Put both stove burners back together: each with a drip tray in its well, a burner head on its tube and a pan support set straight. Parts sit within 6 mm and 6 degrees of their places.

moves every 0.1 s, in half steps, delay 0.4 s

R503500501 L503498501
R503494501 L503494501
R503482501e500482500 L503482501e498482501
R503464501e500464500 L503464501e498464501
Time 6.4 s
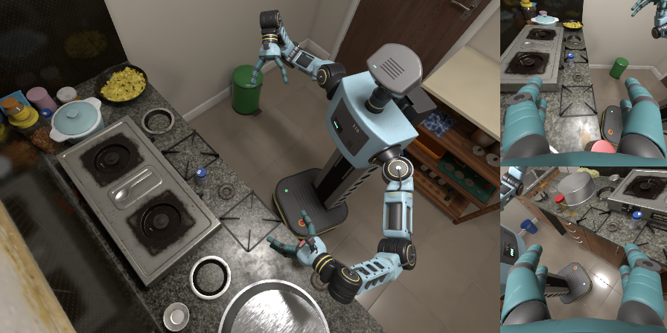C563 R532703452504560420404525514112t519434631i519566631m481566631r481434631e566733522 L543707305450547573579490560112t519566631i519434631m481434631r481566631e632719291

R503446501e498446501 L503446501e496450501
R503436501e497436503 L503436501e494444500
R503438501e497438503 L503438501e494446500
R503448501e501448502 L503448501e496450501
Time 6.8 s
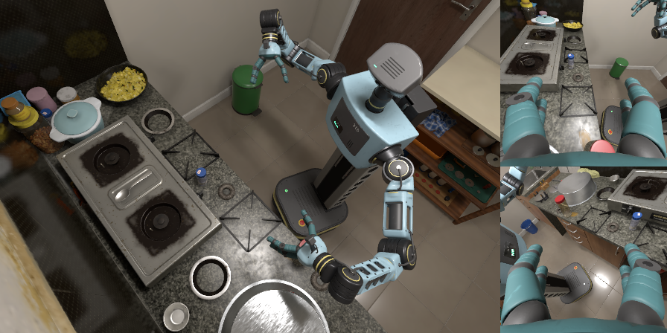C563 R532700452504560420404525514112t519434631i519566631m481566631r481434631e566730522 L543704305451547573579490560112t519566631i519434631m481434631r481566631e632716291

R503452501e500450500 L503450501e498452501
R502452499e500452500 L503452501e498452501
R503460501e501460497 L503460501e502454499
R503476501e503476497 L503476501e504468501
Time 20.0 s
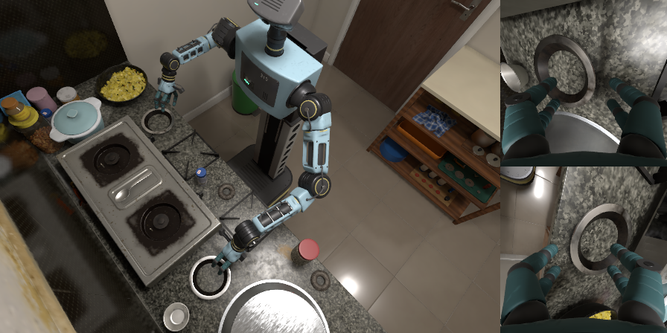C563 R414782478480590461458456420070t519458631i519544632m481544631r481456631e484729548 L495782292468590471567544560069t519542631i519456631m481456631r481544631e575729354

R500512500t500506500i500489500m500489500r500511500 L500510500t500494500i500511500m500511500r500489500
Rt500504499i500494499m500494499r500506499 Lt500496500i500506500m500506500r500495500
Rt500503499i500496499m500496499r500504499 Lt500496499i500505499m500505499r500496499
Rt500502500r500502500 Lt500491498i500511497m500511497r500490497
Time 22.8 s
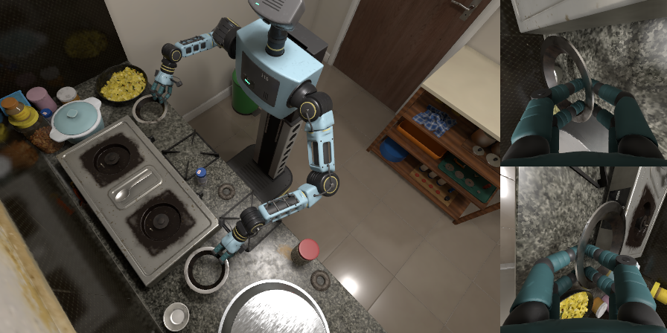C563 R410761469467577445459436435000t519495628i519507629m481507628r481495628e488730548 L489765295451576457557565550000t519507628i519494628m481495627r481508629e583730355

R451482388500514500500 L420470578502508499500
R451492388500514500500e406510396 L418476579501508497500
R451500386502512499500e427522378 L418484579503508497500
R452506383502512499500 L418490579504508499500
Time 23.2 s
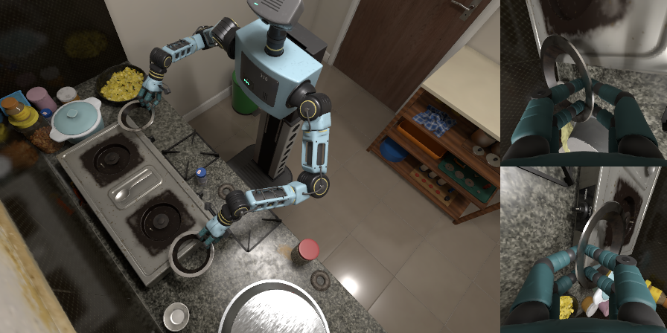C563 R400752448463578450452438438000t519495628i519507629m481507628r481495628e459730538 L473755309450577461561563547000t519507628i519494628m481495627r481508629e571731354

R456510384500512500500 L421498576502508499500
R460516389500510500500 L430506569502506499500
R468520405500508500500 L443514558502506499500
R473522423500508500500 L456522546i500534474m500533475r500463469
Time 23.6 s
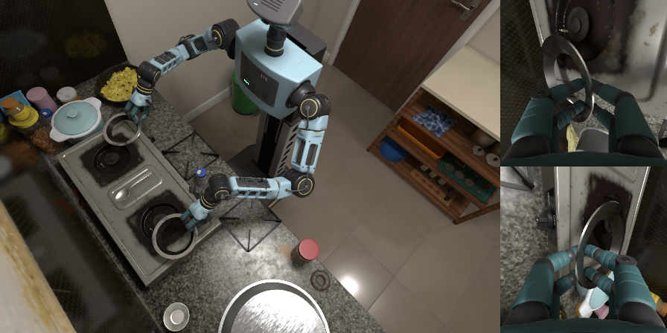C563 R391751430459579455446439442000t519495628i519507629m481507628r481495628e446731524 L460752321450579464564562546000t519507628i519494628m481495627r481508628e561731356

R482522445500506500500 L472526530500504500500
R490522463500504500500 L485526518
R498516480 L495518510
hold
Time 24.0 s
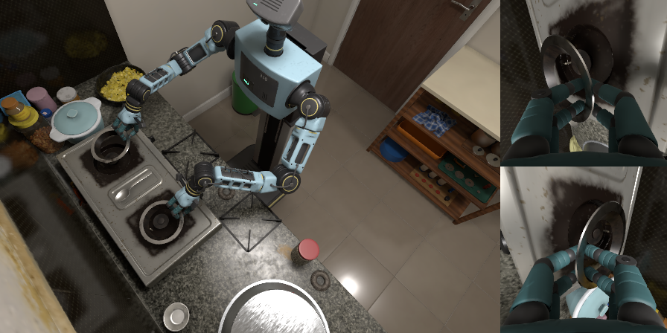C563 R383755411457580459441440445000t519495628i519507629m481507628r481495628e440734499 L446754333450580467567560544000t519507628i519494628m481495627r481508628e547732360

hold
hold
hold
hold
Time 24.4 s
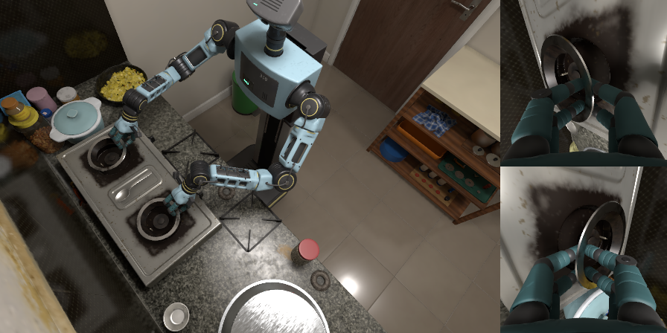C563 R381758406456580460440440446000t519495628i519507629m481507628r481495628e440734494 L444758336450580467567560543000t519507628i519494628m481495628r481508628e546733362

hold
R504498499
hold
hold
R503498501t500523485i500463469m500464470r500534473 Lm500532476r500463468
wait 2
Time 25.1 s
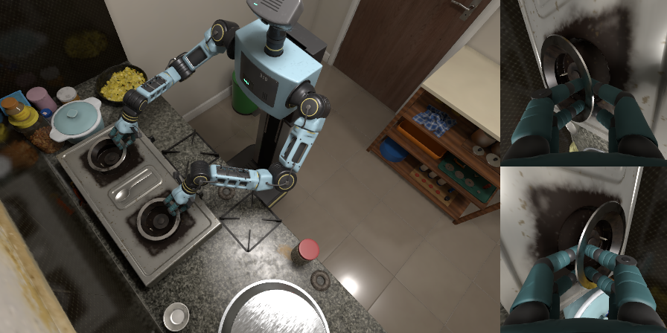C563 R381758405456580460440440446000t519495628i519507629m481507628r481495628e440734493 L444758336449580467567560543000t519507628i519494628m481495628r481508628e546733362

R505510503 L504510505498502501500
R508522504501500502500 L504522507496502499500
R509532503 L505532509
R508534504 L502534508
R505530503 L502530506e503504501
R503522503 L503522501
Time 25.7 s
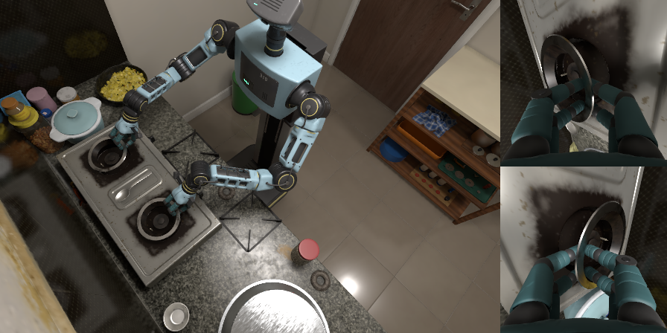C563 R382760405456580460441440446000t519495628i519507629m481507628r481495628e440735494 L444760336449580467568561542000t519507628i519494628m481495628r481508628e546734362

R504514501 L504514501
hold
Lt499475483r500463467
hold
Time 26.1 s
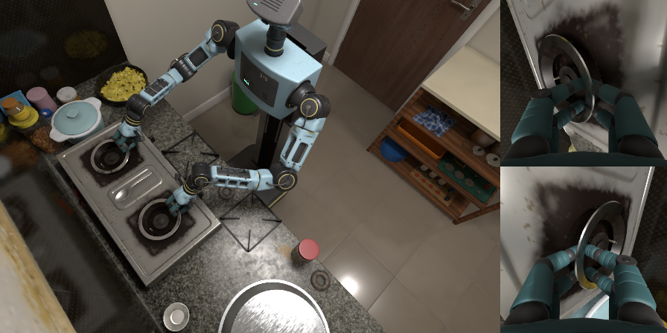C563 R382765406455580460441440446000t519495628i519507629m481507628r481495628e442736495 L444765337449579466568561541000t519507628i519494628m481495628r481507628e547735363

hold
R503494503t500512494i500478487m500479488r500519489 L505496503t500486493i500519489m500518490r500478486
R506492504t500501500i500501500m500499500r500499500 L505492503t501500500i500501500m500501500r500501500
R506490504t500498500i500502500m500502500r500498500 L506490504t500502500i500498500m500498500r500502500
R508488506t500496500i500504500m500504500r500496500 L508488506t500504500i500496500m500496500r500504500
R509488508t500489500i500508500m500509500r500490500 L511490507t500509500i500491500m500491500r500508500
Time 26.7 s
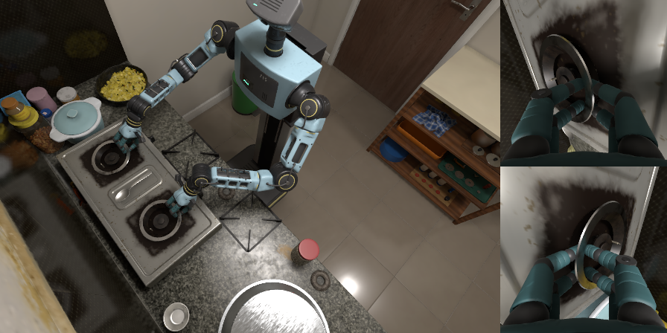C563 R382766406455580460441440446000t519495628i519507629m481507628r481495628e442737495 L444766337449579466568561541000t518507628i519494628m481495628r481507628e548735363

R509490508t500486502i500510501m500512501r500487502 L511490507t500512501i500488501m500488501r500511501
R509492508t500488502i500510501m500511501r500488502 L511492507t500510502i500489502m500488502r500509502
R509494508t500494502i500505502m500505502r500494502 L510494505t500505501i500494502m500493502
R517486513i500502501m500501501 L518488511t500501501
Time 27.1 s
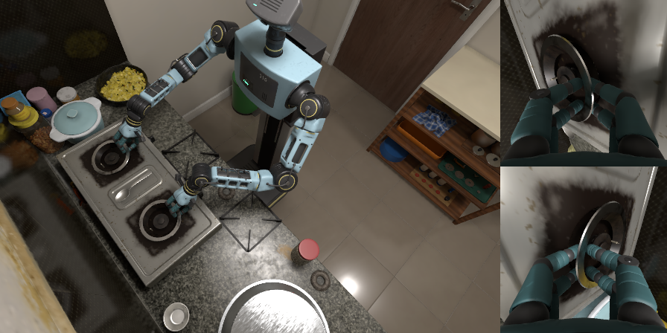C563 R382765406455580460441440446002t519493629i519511630m481511629r481492629e442737495 L444765337449579466568561541003t519510629i519491629m481491629r481510629e548735363

R523476520 L526476515
R520466517 L523456514
R515460508 L515438508501496502500
R522458497497502497500r500499500 L514416498506488506500
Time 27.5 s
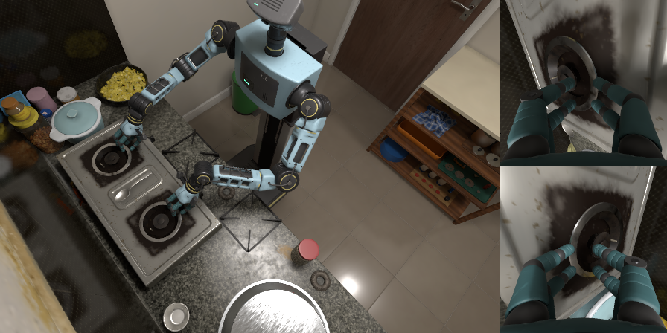C563 R384764407455580460441440446026t519479631i519521631m481522630r481480630e442737496 L446764338449579466568561541025t519521631i519480630m481480630r481520630e549735363

R541460489495504491500 L524400488510480511500
R564466484493508485500 L549390476513472515500
R583470478493510483500 L576390463516468516500
R596476473491510480500 L600402453516466516500
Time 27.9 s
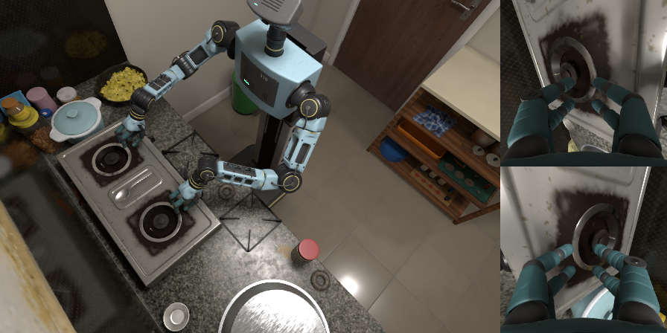C563 R387758410455580460441440446026t519479631i519521631m481521631r481479631e442736499 L450755340449579466567561542025t519521631i519479631m481479631r481521631e551734361

R602480471491510480500 L614418444516466516500
R604484471491510478500 L623436439516466516500
R604486471491510478500 L629450438516466518500
R605488473489510478500 L633464436516466518500
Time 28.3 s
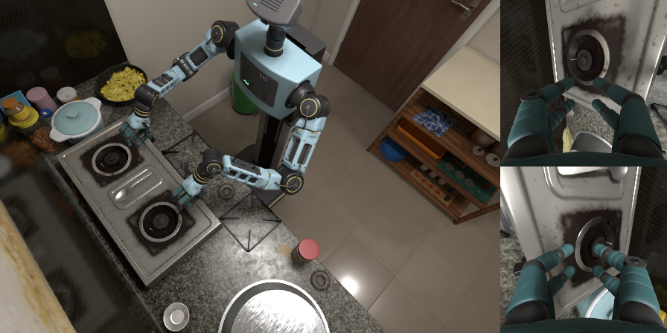C563 R396753407459581458435442451026t519479631i519521631m481521631r481479631e443738497 L456739337448578464555562555025t519521631i519479631m481479631r481521631e553733359

R605490473489510478500 L637474437516466516500
R605492473491510478500 L638482439516464516500
R603496473491510478500 L638490439516464516500
R603498473491510478500 L638498439516464516500
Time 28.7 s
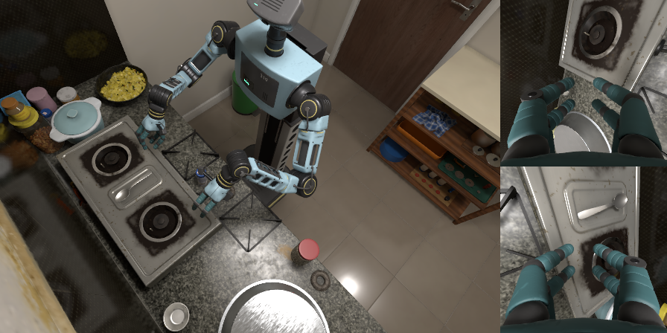C563 R415750402467584456425449459026t519479631i519521631m481521631r481479631e448741491 L477726326447576462535561571025t519521631i519479631m481479631r481521631e565732356

R603500473489510478500 L640504438516466516500
R603502473489510478500 L640510438516466516500
R603506473489510478500e548516478 L639516441516464516500
R603510473491510478500 L639524443515464514500
